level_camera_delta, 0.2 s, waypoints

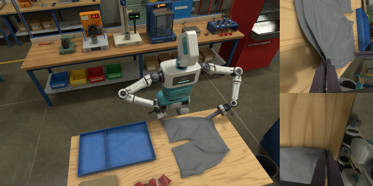R 155 1368 989, 25 97 6, -24 0 97, 5. L 591 1343 985, -82 54 -20, -53 -84 -13, 4. Base. Camera 1386, -3 70 71, 100 4 0

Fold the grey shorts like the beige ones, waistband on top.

R501486495500500501501 L500491499505496501501 B500500500
